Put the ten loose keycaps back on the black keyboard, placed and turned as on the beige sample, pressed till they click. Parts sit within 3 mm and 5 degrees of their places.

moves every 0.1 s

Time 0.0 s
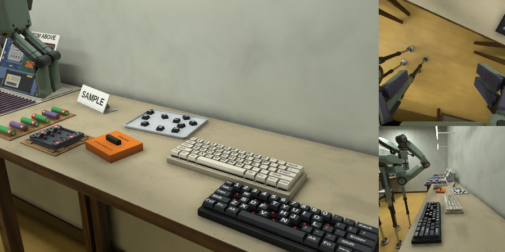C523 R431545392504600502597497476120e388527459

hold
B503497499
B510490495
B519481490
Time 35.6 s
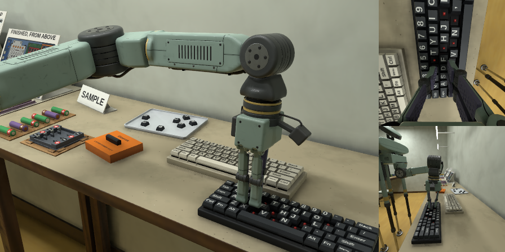C523 R527596402494599492443490418021e454543455

R498476507501500496500e491491506
R495470517502500492500e483487512
R489477535504500486500
R484488551506501482500
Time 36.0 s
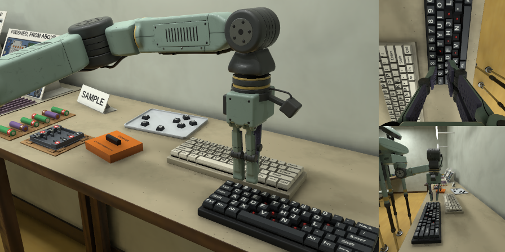C523 R525586409505600495443499418021e447539461

R481494561509500477500
R481495562512500476500
R481496561514500478500
R481497561515500482500
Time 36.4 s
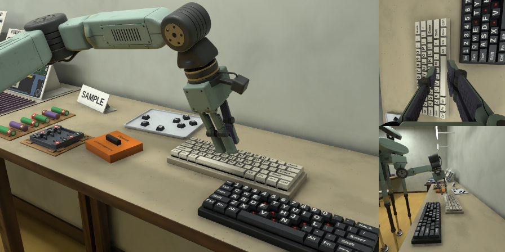C523 R517584434537592510447530421021e418539475

R480498562515499487500
R480499560513499494500e454505506
R479500561509498501500
R479501560505498508500
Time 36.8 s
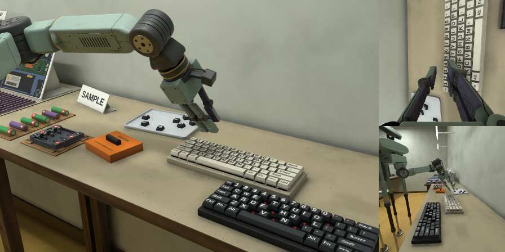C523 R509583459547584526452549427021e397541478

R478502562500499515500
R479503559495500519500
R478504560490500520500
R478505558487500521500
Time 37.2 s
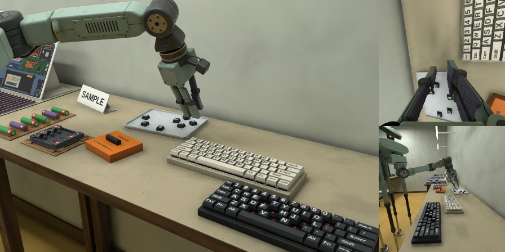C523 R500584484525594521442532425021e395537478

R478511557486500519500e524505500
R481518551487501516500
R488527532490501511500
R495530514494501507500
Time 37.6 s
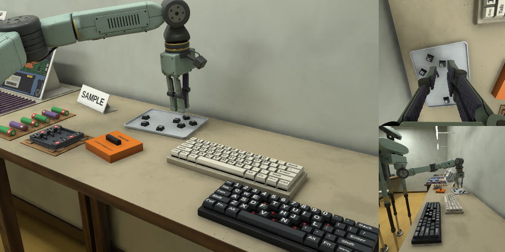C523 R492591504503600502437504422021e404541477

R499525502497501504500
R500516499
R500507500501500500500
hold
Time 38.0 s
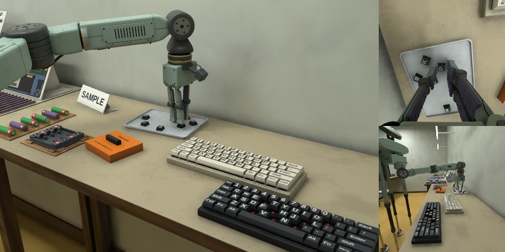C523 R492599505500600500437500423021e407544478

hold
hold
R500504499
R500508499500499500500
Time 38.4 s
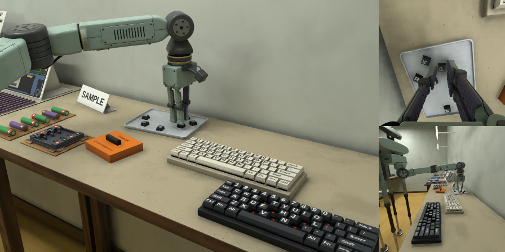C523 R492600505500600500437500423021e406544478

R500509499
R500505500
R500502500
hold
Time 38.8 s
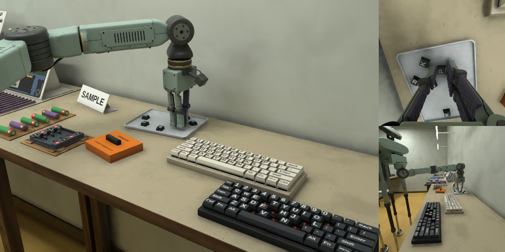C523 R492602505500600500437500422021e406546478

R500500500500500500488
hold
hold
hold
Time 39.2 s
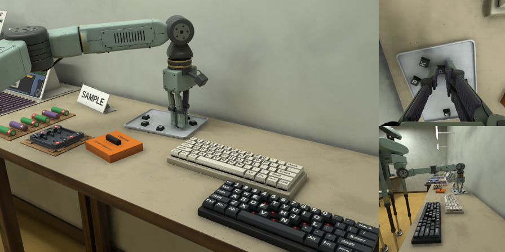C523 R492602505500600500437500422015e406546478

hold
R500500501500500500494
hold
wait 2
R500492499
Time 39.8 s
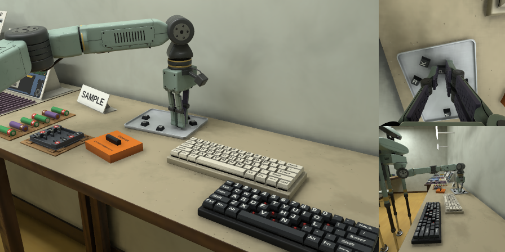C523 R492602505500600500437500422014e406546478

R501482499
R501469499502500498500
R504464495505500496500
R512466479509499492500
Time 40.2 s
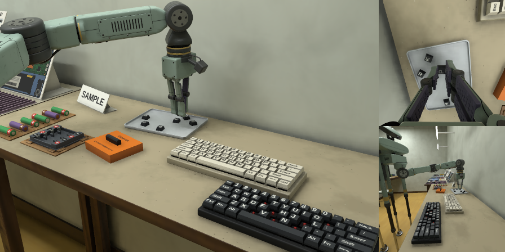C523 R493591504503600503438505422014e405540477

R523474461511499488500
R530484449513499484500
R532491446514500480500e488501501
R532496444513500477500
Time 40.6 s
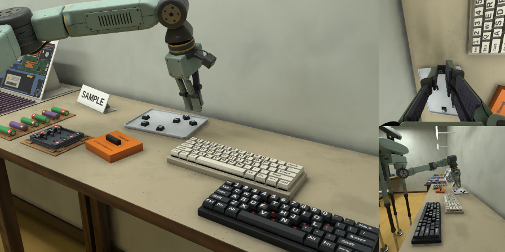C523 R504583485524595522443532425014e400536477

R532496445511501476500
R533497444507502477500
R533497443504502479500
R532498442499502483500
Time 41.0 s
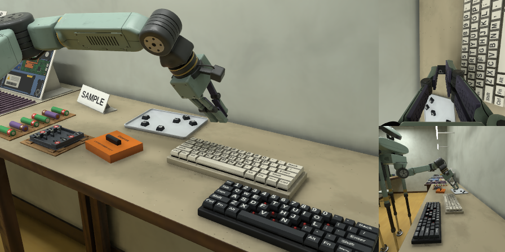C523 R517581462553579532456557431014e402539477

R531499444496503488500
R531500444493503494500
R531501443490503501500
R531502441488502508500
